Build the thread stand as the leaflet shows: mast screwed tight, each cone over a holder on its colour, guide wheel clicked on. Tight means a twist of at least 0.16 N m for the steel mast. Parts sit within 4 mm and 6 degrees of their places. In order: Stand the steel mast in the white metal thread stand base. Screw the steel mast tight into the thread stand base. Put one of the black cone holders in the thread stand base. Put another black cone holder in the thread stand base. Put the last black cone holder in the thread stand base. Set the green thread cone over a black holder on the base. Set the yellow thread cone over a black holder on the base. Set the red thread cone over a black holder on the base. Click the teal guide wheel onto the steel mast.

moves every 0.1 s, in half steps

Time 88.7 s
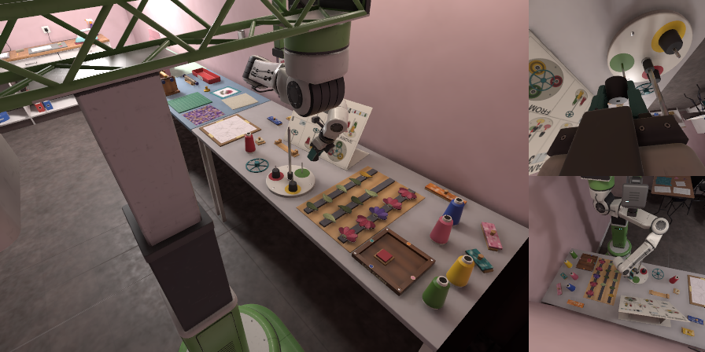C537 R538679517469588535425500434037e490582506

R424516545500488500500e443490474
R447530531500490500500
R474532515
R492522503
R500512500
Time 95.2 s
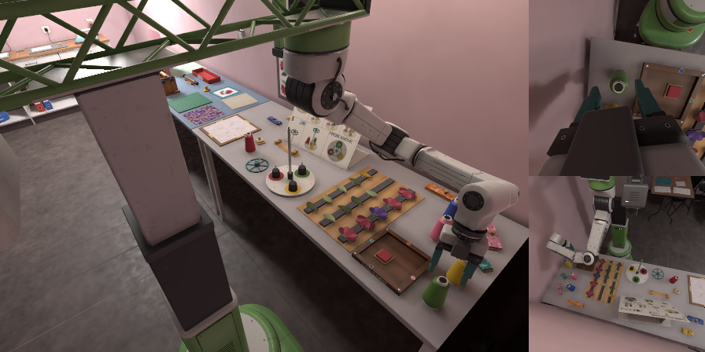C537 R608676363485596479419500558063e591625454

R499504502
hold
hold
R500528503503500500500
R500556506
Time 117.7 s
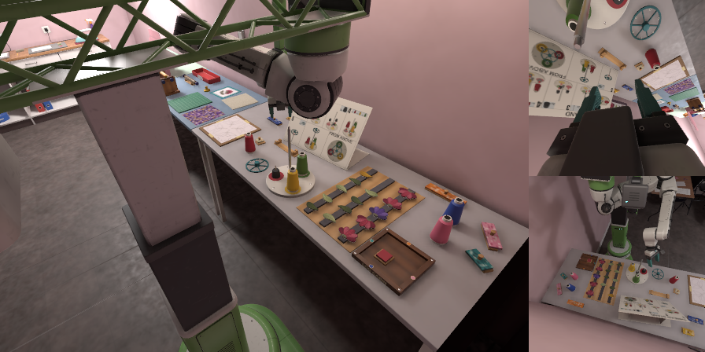C537 R507636536499589546400500498063e450541468

R446500601503464500500
R439500598503464500500
R430500590500464500500
R425500586500464500500
R419506581502464501500e518524531
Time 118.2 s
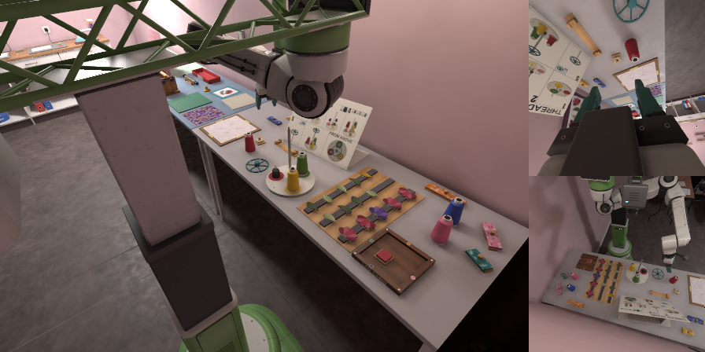C537 R490636561484589544406500466063e454548477

R417514576502466501500e521526534
R422534568502466501500
R429558560502464501500
R444580546502464501500
R455596533500464500500
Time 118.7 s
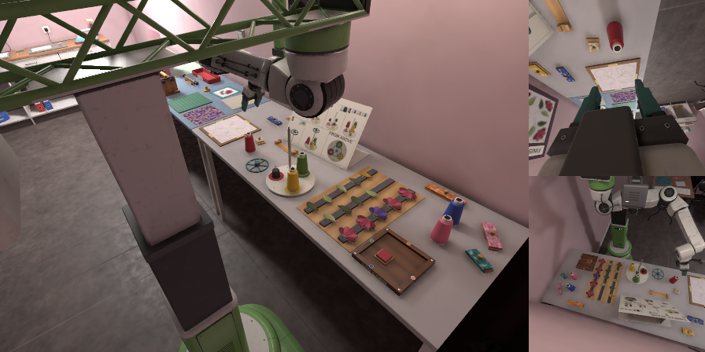C537 R471648578471589536422500438063e460561487

R470606519502466501500
R482608511502466501500e548572536
R490594505502472501500
R496574502502482501500
R498548499502490501500
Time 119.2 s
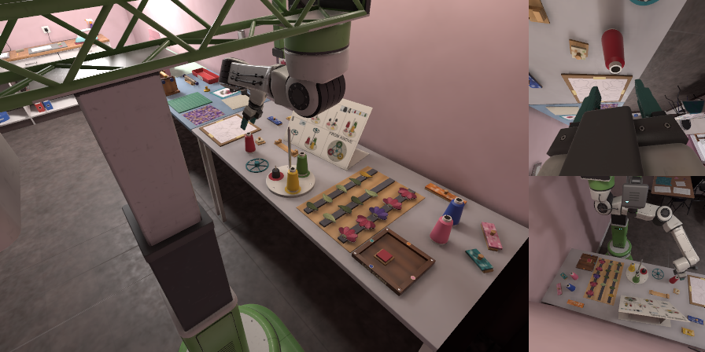C537 R466673581462588528441500419063e471579495

R501528498
R500512500500500500500
hold
hold
hold
hold
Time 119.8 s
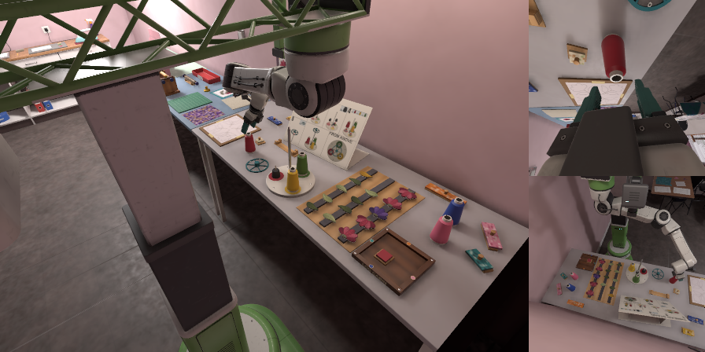C537 R466677581462588527442500418063e473582496

R498528499
R498556499
R498568499
R498560499
R500544500
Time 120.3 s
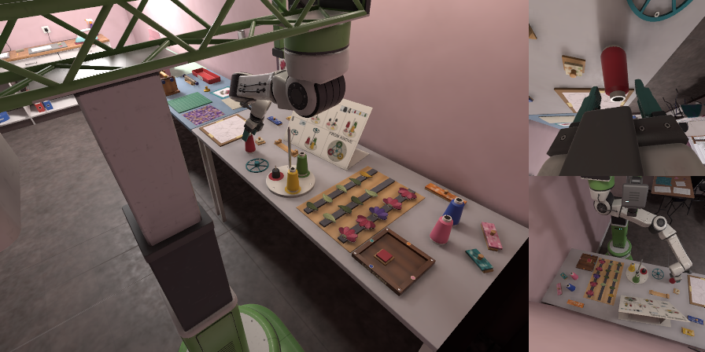C537 R466689581462588527442500418063e478592497

R500528500
hold
hold
hold
R501500498
R501500498500500500478
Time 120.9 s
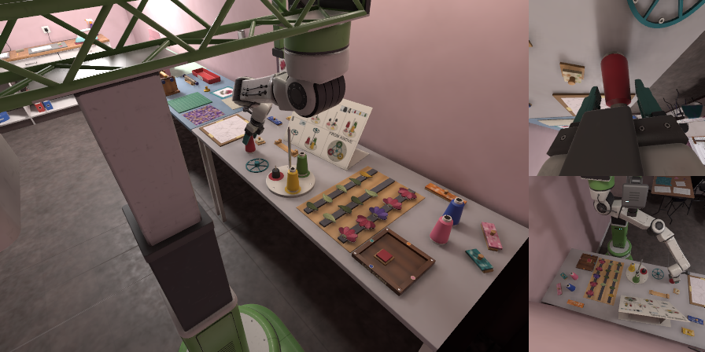C537 R466693581462588527442500418063e480595497

R500500500
R500502500
hold
hold
hold
